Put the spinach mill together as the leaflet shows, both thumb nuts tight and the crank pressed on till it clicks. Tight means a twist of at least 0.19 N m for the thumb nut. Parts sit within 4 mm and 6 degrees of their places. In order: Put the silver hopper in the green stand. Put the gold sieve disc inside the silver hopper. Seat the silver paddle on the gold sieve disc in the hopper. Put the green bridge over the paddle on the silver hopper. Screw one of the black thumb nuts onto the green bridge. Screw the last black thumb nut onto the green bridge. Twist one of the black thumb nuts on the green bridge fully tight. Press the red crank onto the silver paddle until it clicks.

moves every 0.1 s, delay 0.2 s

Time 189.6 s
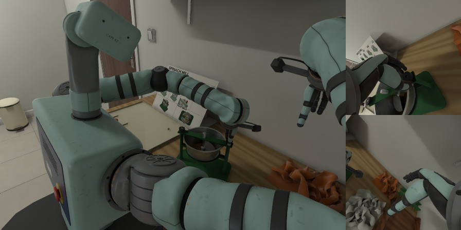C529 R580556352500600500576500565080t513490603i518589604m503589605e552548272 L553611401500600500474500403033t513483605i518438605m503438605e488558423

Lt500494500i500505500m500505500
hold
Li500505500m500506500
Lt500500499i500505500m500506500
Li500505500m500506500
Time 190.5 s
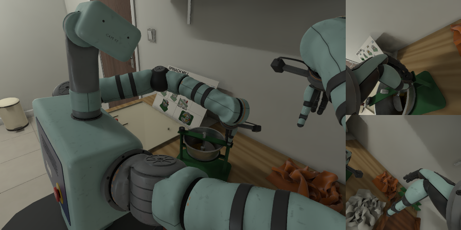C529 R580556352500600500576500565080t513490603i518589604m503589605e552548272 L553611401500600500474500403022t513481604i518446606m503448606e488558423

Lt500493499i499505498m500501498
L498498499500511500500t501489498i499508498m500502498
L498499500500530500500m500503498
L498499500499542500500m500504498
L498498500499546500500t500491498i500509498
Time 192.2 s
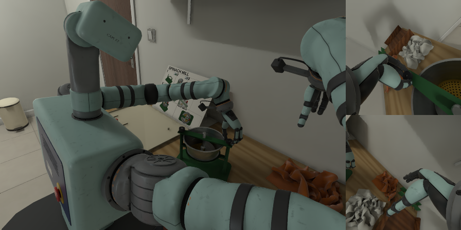C529 R580556351500600500576500565080t513490603i518589604m503589605e551548272 L554611400500600500443500582018t513478604i518446606m503449606e475584447

L497498500500536500500
L497498500500517500500
Lt500492498
Lt500493499i499510497m500504498
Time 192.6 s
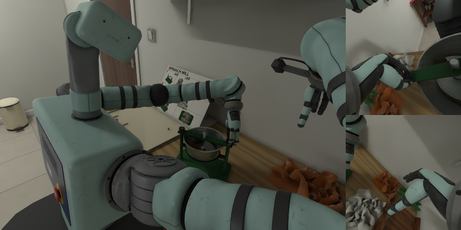C529 R580556351500600500576500565080t513490603i518589604m503589605e552548272 L554611400500600500499500600018t513478604i518446606m503450606e484579433

Lt501492498m500505497
Lt500496499i499505499m500502499
Lt500499500i501500500m500500501
Lt500501500i500499500m500499501
Lt500501500i500498500m500498500
L497499501t500502500i500498500m501498500
Lt500503500i500498500m501497500
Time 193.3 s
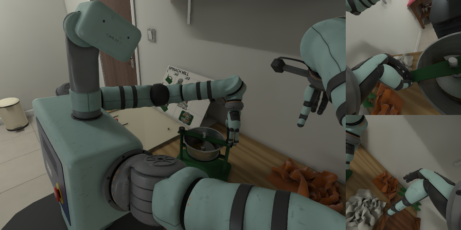C529 R580556351500600500576500565080t513490603i518589604m503589605e552548272 L554611400500600500500500600021t512480604i519445606m503448607e485578431

Lt500506500i500492499m501489499
Lt501504500i500494499m500488498
Lt501501500i500496499
Lm500498500
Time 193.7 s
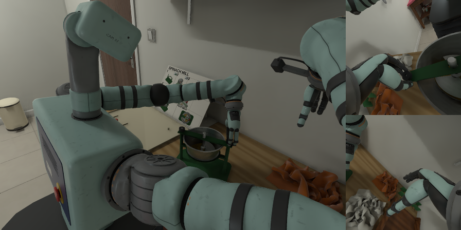C529 R580556352500600500576500565080t513490603i518589604m503589605e552548272 L553611400500600500500500600027t512482604i518441606m504444606e485578431

L498498500500489500500
L499498500500470500500
L498499501500458500500m500502500
L497499501500454500500e478513530
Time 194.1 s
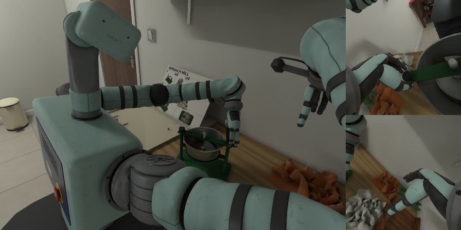C529 R580556351500600500576500565080t513490603i518589604m503589605e551548272 L553611400500600501493499600034t513484604i518437605m504436605e484579434

L498498501499453499500
L499498500499454499500
L498498499499454499500
L498498499499454500500
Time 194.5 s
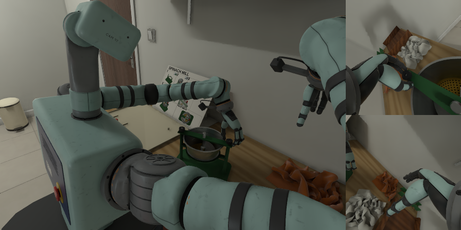C529 R580556352500600500576500565080t513490603i518589604m503589605e551548272 L553611401499600501431499573033t513483604i518437605m504438605e475583448

L498499500500454500500e505485497
L498499501500453500500
L499498501500453500500
L499498500500453500500
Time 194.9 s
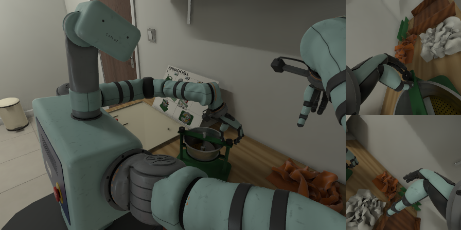C529 R580556351500600500576500565080t513490603i518589604m503589605e551548272 L553611400499600500401499511033t513483604i518437605m504438605e473577450

L498498500500453500500
L498497500501453500500
L498498500501454500500
L497498499501457500500
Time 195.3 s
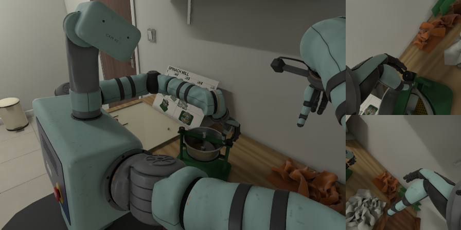C529 R580556351500600500576500565080t513490603i518589604m503589605e552548272 L553611401500600499418499442033t513483604i518437605m504438605e481567441

L497497499501467501500
L498497500500481501500
L498498500500492500500
hold
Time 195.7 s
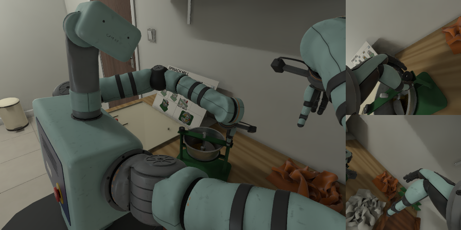C529 R580556351500600500576500565080t513490603i518589604m503589605e552548272 L553611401500600500467500406033t513483604i518437605m504438605e487558426

hold
hold
hold
hold
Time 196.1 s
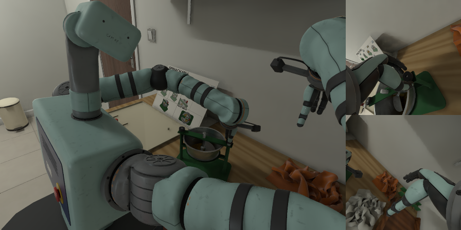C529 R580556352500600500576500565080t513490603i518589604m503589605e552548272 L553611401500600500474500403033t513483604i518437605m504438605e488557423

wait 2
Lt500496500i499504500m500505500
hold
Lt500496500i500504500m500505500
Lt500496500i500504500m500505500
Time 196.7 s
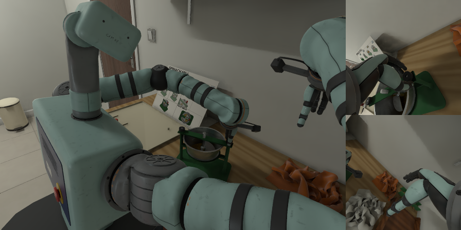C529 R580556352500600500576500565080t513490603i518589604m503589605e552548272 L553611401500600500474500403032t513483604i518438605m504439605e488557423

Lt500501500i500504500m500505500
Li500504500m500505500
Li500504500m500505500
Li500504500m500505500
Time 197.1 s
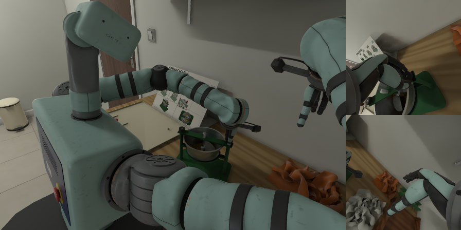C529 R580556351500600500576500565080t513490603i518589604m503589605e552548272 L553611400500600500474500403023t513480604i518443605m504445605e488557423

Li500499500m500505500
Lt500496499i500502499m500501499
L498498499500511500500t500490498i500505498m500502498
L498499499500530500500t501487498i500507498m500503498
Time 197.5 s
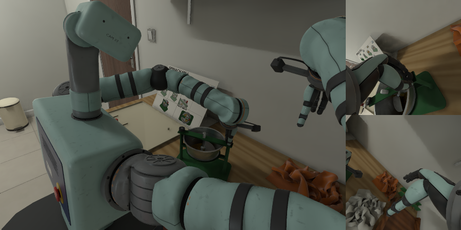C529 R580556352500600500576500565080t513490603i518589604m503589605e552548272 L553611401500600500474500403022t513482604i518446605m504450606e488557423

L499499500499542500500t500492499i500506499
L499499501499545500500t500493499i499507498m500504498
L498499500500547500500t500491498i499508498m500505498
L498499499500547500500t500489497
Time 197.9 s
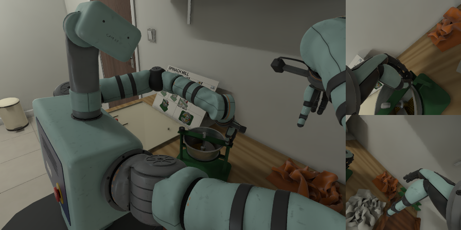C529 R580556352500600500576500565080t513490603i518589604m503589605e552548272 L553611401500600499433499426019t513479604i518446605m503449605e484562434

L498499499499546500500t499489497i500509497
L498499500499547500500
L498499500499547500500
L498499500499547500500
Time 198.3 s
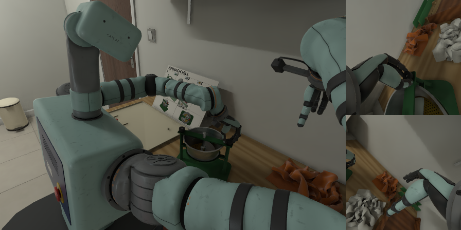C529 R580556352499600500576500565080t513490603i518589604m503589605e551548272 L553611400499600500401499489018t514478604i518445605m503449605e476573447

L498499500499547500500
L498499500499546500500
L498499499500546500500
L498499500500547500500
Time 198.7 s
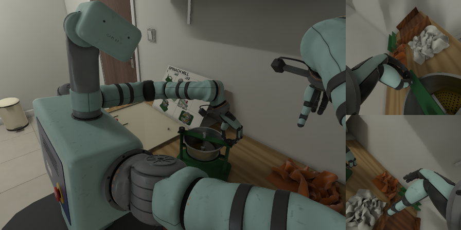C529 R580556351500600500576500565080t513490603i518589604m503589605e551548272 L554611400499600501418499557018t514478604i518445605m503449605e473581450

L498498500499547500500
L498498500500547500500t498491498i499510497
L497499500500536500500
L497499500500516500500
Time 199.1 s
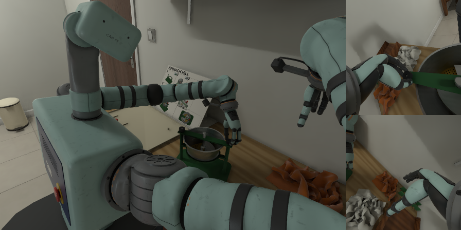C529 R580556351500600500576500565080t513490603i518589604m503589605e551548272 L554611400500600500476500597018t514477604i518445605m503449605e480582441

Lt499492498i499508498
Lt499494498i499506498m501504498
Lt499493498i499507498
Lt500496499i500504499m500502499
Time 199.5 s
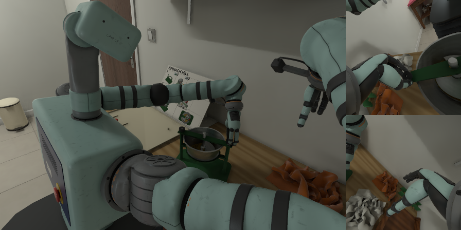C529 R580556351500600500576500565080t513490603i518589604m503589605e552548272 L553611400500600500500500600018t513478604i518446605m503449605e485578432

Lt500500501i501500500m499500500
Lt500501500i500499500m500499500
Lt500502500i500499500m500498500
Lt500502500i500498500m500498500
Lt500503500i500498500m500498500
Lt500504500i500494500m500490500
Lt500503500m500491500
Li500497500m500494500
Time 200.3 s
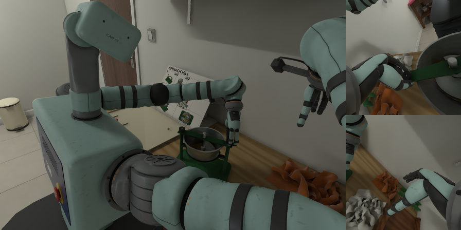C529 R580556352500600500576500565080t513490603i518589604m503589605e552548272 L553611400500600500499500600024t513481604i518442605m503446606e485578432

hold
L498498500500490500500
L498498500500471500500m501500500
L498498501500458500500
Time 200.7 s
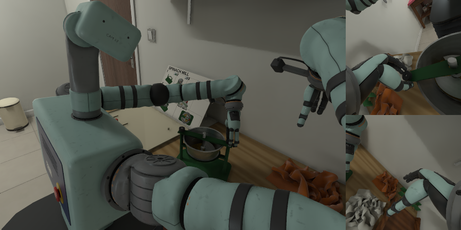C529 R580556352500600500576500565080t513490603i518589604m503589605e552548272 L553611400500600500499500600033t512484604i518438605m503438606e485578432

L498499501500454499500
L498499501500453499500e481505525
L498498500499453499500
L498499499499453499500
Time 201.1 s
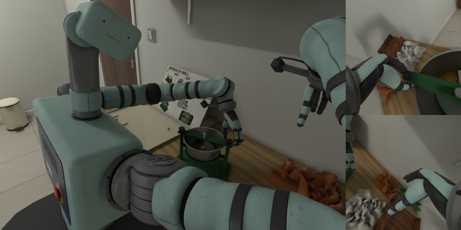C529 R580556352500600500576500565080t513490603i518589604m503589605e552548272 L554611400499600501446498584033t512484604i518438605m504438606e477582445

L498499500499454500500
L498498500499454500500e505484496
L498498500500453500500
L498498500500453500500
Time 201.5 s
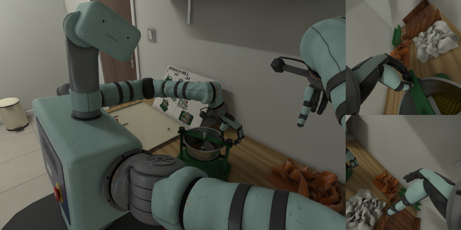C529 R580556351500600500576500565080t513490603i518589604m503589605e551548272 L553611400499600500404499528033t512484604i518438605m504438606e473578451

L499498500500453500500
L499498500501453500500
L498498500501453500500
L498498500500455500500
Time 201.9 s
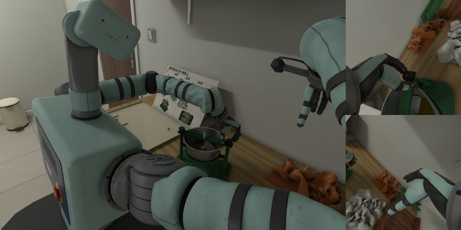C529 R580556351500600500576500565080t513490603i518589604m503589605e551548272 L553611401499600499410499457033t512484604i518438605m504438606e479569444

L497498500500457500500
L497497499501467501500
L498497499501481501500
L498498500500492500500
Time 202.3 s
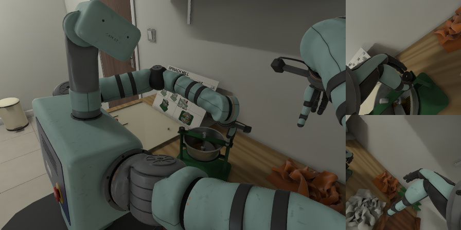C529 R580556351500600500576500565080t513490603i518589604m503589605e552548272 L553611401501600499458499409033t512484604i518438605m504438606e486559429

hold
hold
hold
hold
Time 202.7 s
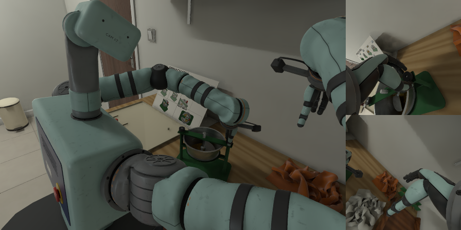C529 R580556351500600500576500565080t513490603i518589604m503589605e552548272 L553611401500600500474500403033t512484604i518438605m504438606e487556423

hold
Lt500495500i500505500m500506500
hold
Li500505500
